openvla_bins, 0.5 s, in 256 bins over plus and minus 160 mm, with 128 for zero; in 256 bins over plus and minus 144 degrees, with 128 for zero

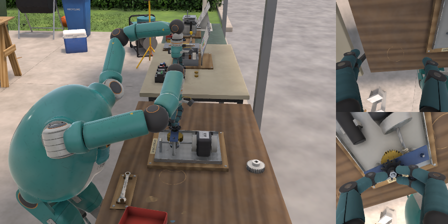R 31 52 1495, 0 90 43, -43 39 -81, 15, tips 0 -17 129, 12 15 131, -12 16 131. L 42 -195 1757, 0 90 44, -21 43 -88, 126, tips 0 75 145, 12 -74 147, -12 -74 147. Base. Camera 829, 0 -90 -44

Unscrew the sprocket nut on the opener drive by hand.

129 128 128 128 161 144 33 128 128 128 128 128 128 128 126 128 128 128 128 128 128 128 255 128 128 128 128 128 128 128 128 128 128 128 128
